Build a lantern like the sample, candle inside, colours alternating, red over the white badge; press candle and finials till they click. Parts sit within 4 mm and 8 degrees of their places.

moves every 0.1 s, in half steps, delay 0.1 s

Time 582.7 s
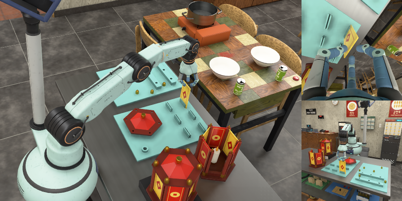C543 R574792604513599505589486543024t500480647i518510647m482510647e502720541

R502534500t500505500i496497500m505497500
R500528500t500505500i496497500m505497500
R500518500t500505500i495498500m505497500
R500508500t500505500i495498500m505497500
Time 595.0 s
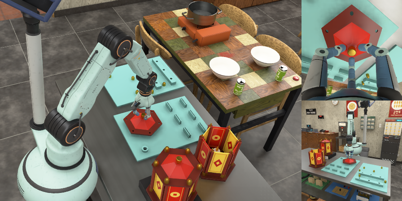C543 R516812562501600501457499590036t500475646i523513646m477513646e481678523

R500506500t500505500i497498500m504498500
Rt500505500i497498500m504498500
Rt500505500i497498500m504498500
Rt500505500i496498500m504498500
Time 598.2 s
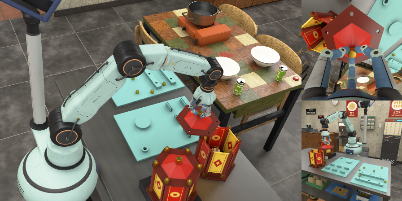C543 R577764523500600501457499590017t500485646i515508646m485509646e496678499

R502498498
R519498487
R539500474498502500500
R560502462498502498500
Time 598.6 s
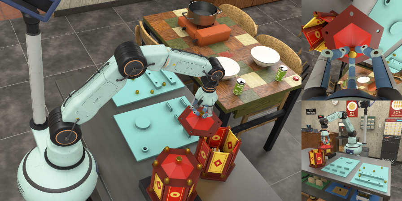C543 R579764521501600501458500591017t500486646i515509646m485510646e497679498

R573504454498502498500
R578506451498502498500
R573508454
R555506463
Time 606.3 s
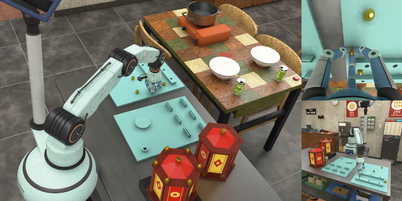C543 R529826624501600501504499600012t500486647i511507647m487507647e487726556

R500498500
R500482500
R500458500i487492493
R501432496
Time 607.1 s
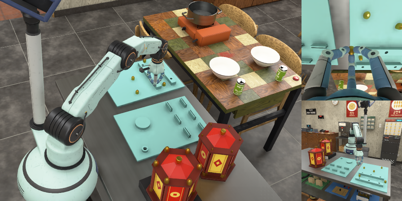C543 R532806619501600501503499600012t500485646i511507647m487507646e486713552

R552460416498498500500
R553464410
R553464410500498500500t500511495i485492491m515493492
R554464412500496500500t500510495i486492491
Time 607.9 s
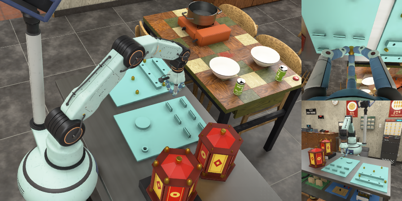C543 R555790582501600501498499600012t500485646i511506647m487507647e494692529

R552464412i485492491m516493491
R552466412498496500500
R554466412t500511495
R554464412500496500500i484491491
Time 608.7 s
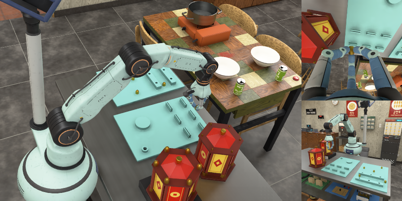C543 R579774543501600501492499600012t500486646i511507647m487507646e501686510

R554466412500496498500i483490489m518492490
R552466414498496500500
R552468414t500511494i484491490m517493491
R554474412498498500500t500510495i486492491m515494492
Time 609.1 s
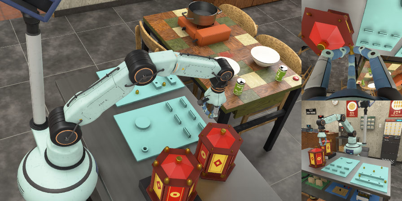C543 R591767523501600501489499599012t500486646i511507647m487507646e506688501

R555480410500496500500i485491491m516493492
R555492410t500512494i483490489m517492490
R555506410498498498500t500513493i482489488m519491488
R552524416498498498500
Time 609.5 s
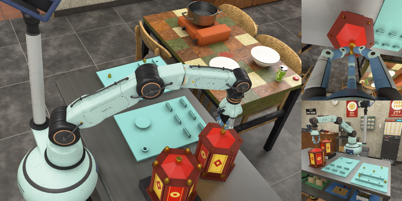C543 R603763503501600501487499599012t500486646i511507647m487507646e514697493

R546538427m519491489
R533542449
R519538471t500511495i484491490m516493491
R508522487t500509496i486492492m514494493
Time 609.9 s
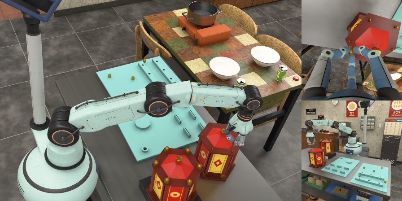C543 R611771489502600501487499599011t500486646i511506647m487507646e523711485

hold
hold
Ri487493492
R498502500500498500500t500511495i484491491m517493491
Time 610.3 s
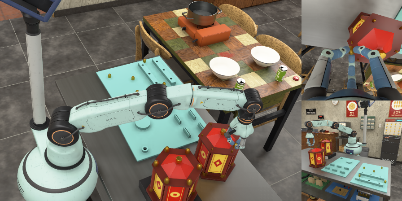C543 R612773488502600501487500599012t500485646i511507647m487507647e524713484

R494512499t500516492i478488485m523489486
R491520496t500517491i477487484m523489485
R492522499
R498518500m523489485
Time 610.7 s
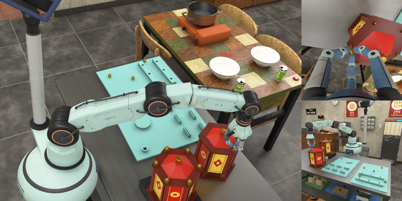C543 R611776488502600501486500599011t500486646i511507647m488507646e523711484

R500518500
R500520500
R500518500
R500520500
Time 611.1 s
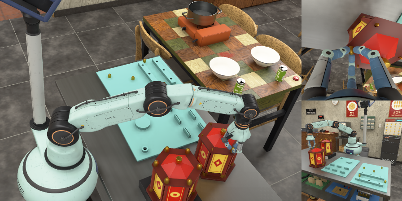C543 R611780488502600501486500599011t500486646i511507647m488507646e522710484

R500518500
R500524500t500518489i474485481m526487482
Rt500521487i472484478m528486479
R502522502t500524485i470482475m530483476
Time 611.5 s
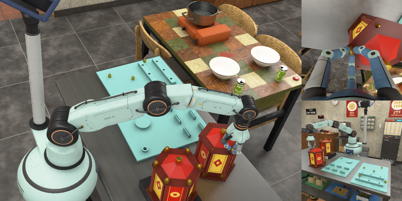C543 R610781487503600501486500599011t500486646i511506646m488507646e522710484

Rm530483477
Rt500523486
R502520500i470483476
R502514500
R502506500
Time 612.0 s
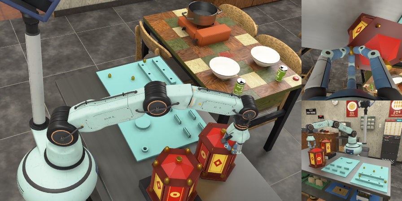C543 R610781487503600501486500599010t500486646i510506646m488506646e522710484

R502500502
R502494502
R500494500
Rt500518490i476486483m524487483
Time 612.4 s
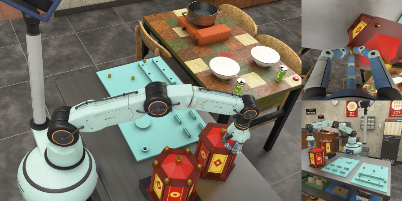C543 R611781488502600501486500599010t500486646i510506646m488506646e523711484

Rt500519489i476485482m525487482
Rt500521488i473484479m528485480
Rt500517491i478486484m523488485
R500502500t500506497i492495496m508496496
R500504500t500499500i501501500m499500500
R500504500t500497500i503502500m497502500
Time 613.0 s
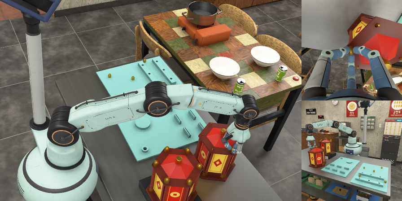C543 R611781488502600501486499599011t500486646i510506646m487506646e523710484

Rt500495500i504502500m496502500
Rt500493500i508504500m495504500
hold
Rt500498500i504502500m498502500
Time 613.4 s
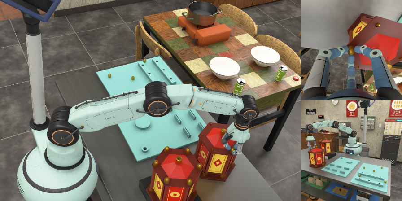C543 R611781488502600501486500599021t500480646i515509647m483509647e523710484

R500498500t500496500i505503500m496503500
R500480500
R500460502
R495436505
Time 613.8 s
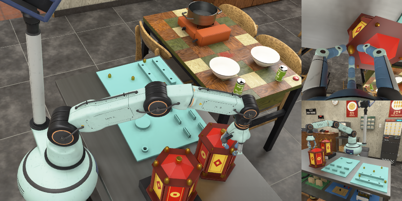C543 R611779488502600501486500599033t500475646i521512647m479512647e522710484

R488422512
R472436530500502500500
R457460549
R444484565500502500500
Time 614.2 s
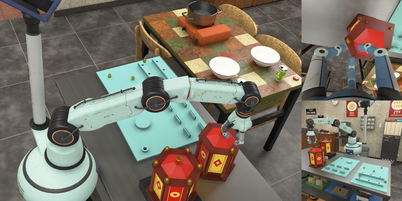C543 R608765491502600501486500599036t500474646i523513647m478513647e519704486

R434504576500504502500
R429516581500504502500
R429522581500504500500
R431524577502504500500
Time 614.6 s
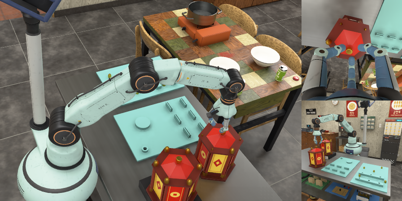C543 R594765507502600500489500599036t500474646i523513647m478513647e507688493

R431526577502504502500
R433528578500504502500
R433528578500504502500
R431526577502506502500
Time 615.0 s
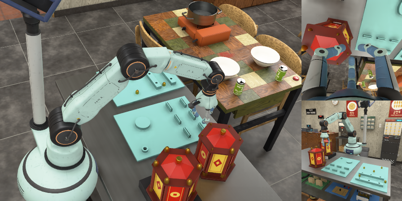C543 R578770524502600500492500600036t500474646i523513647m478513647e498680500

R431528579502506500500
R431526579500504500500
R431526577500504502500
R434528576502506502500
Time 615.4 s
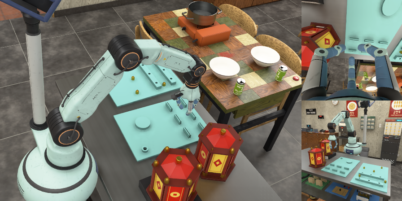C543 R563777542502600500496500600036t500474646i523513647m478513647e491676507

R433528578502506500500
R433526578500506500500
R431526579500506502500
R433528578502506502500
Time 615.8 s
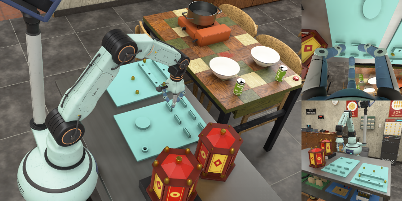C543 R548783559502600500500500600036t500474646i523513647m478513647e485676514

R433528578502506500500
R431528577502506500500
R429528579502506502500
R431528579502506502500
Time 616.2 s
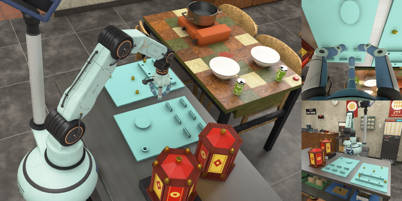C543 R533789576502600500505500600036t500474646i523513647m478513647e481678523

R433528579500504500500
R433526578500504500500
R431528579502506500500
R431528579502506500500
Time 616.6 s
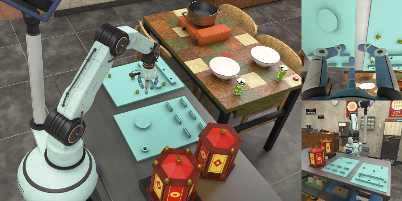C543 R517795594502600499509500600036t500474646i523513647m478513647e477683533

R433528578502504502500
R433528578502504502500
R431528579502506500500
R431526577502506500500
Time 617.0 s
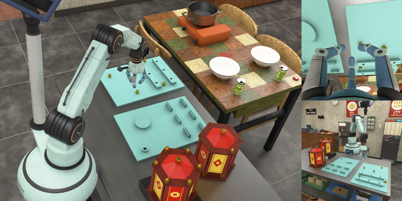C543 R502801611501600500513500599036t500474646i523513647m478513647e472690545

R431526577502504500500
R433528578502504500500
R433528579502504500500
R431528581
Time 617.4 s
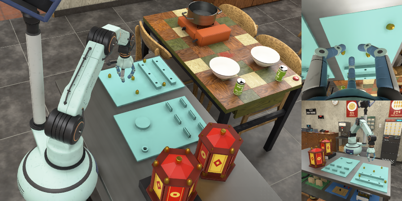C543 R487807628501600500517500598036t500474646i523513647m478513647e465700556

R433528578502502500500
R436530576502504500500
R439534570
R456534551
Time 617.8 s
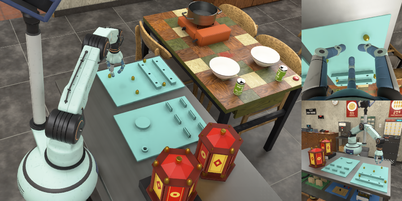C543 R472813645501600500520500598036t500474646i523513647m478513647e457717566

R474532530
R490518512
R497506504
R500500500500502500500
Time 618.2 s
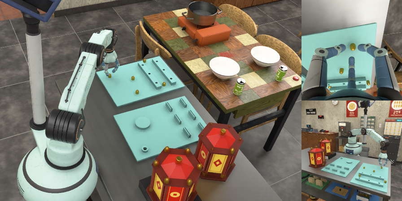C543 R465820653501600500520499598036t500474646i523513647m478513647e453730571

hold
hold
R506516503t500504500i496497500m504497500
R507530507
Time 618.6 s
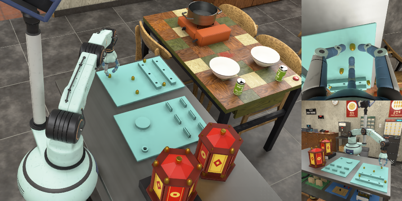C543 R465820653501600500521500598036t500474646i523513647m478513647e453730571

R505532507t500504500i496497500m505498500
R503524505t500504500i495498500m505498500
R502514500t500504500i495498500m505498500
Rt500504500i495498500m505497500
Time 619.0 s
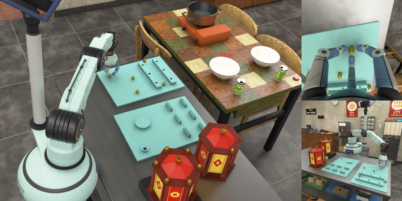C543 R466826654501600500521500598025t500479646i518510647m483510647e453737572

R500500500t500504501i495497500m505497500
Rt500504501i495497500m505497500
Rt500501500i499499500m501499500
Rt500505497i493496496m507496496
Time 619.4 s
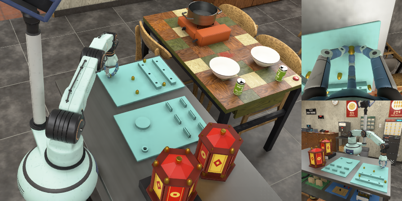C543 R466826654501600500521499598016t500483648i514508648m487508648e453737572

Rt500511494i486492491m514492491
Rt500514492i482489488m518489488
Ri483490489m517490489
hold
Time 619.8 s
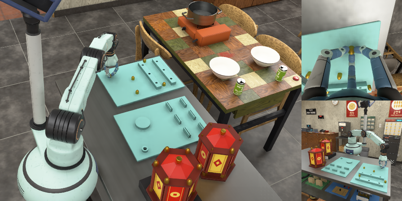C543 R466826654501600500521500598013t500484646i512507646m489507646e453737572

R500496500t500513494i484490490
R500480500
R500460500
R503434496
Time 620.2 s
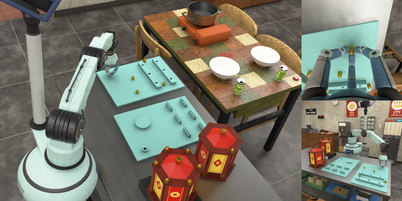C543 R466823654501600500521499598013t500484646i512507646m489507646e453736572

R508414491
R525422476
R546444459
R565462444500502500500
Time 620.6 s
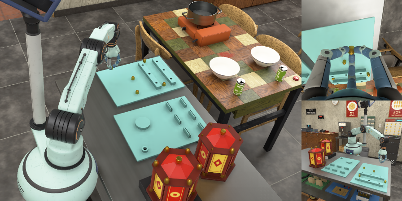C543 R470807651501600501521499598013t500484646i512507646m489507646e455722569

R575474434500502498500
R580478429500502498500
R582478427
R580478429498502498500
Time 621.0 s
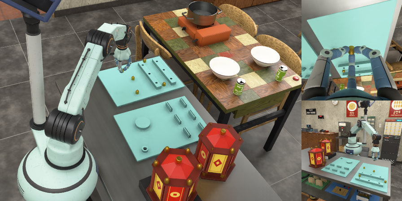C543 R487801636502600502522498597013t500484646i512507646m489507646e463705559

R580480429498504498500
R578480429500504498500
R580478427500504498500
R582478427
